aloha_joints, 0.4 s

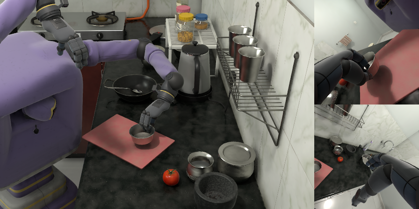R joints 142 0 -66 81 -91 114 -98, 411 46 428, 0 0 -100, 100 0 0, 83, tips 17 -11 104, 26 92 107, 7 92 107. L joints 65 78 -59 106 131 -62 -72, 454 312 59, 6 -28 -96, -11 95 -28, 0, tips 16 -32 105, 26 -46 106, 7 -46 106. Torso joints 231. Camera 1279 -498 896, -59 61 -53, 72 69 0
[1.132, 1.363, -1.025, 1.851, 2.284, -1.077, -1.258, 0.00, 0.016, -0.032, 0.105, 0.026, -0.046, 0.106, 0.007, -0.046, 0.106, 2.470, 0.002, -1.151, 1.418, -1.581, 1.993, -1.717, 1.00, 0.017, -0.011, 0.104, 0.026, 0.092, 0.107, 0.007, 0.092, 0.107, 0.231]

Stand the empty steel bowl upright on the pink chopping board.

[1.108, 1.349, -1.031, 1.825, 2.298, -1.080, -1.292, 0.00, 0.018, -0.059, 0.092, 0.026, -0.028, 0.094, 0.007, -0.035, 0.100, 2.470, 0.002, -1.151, 1.418, -1.581, 1.994, -1.717, 1.00, 0.017, -0.011, 0.104, 0.026, 0.092, 0.107, 0.007, 0.092, 0.107, 0.231]
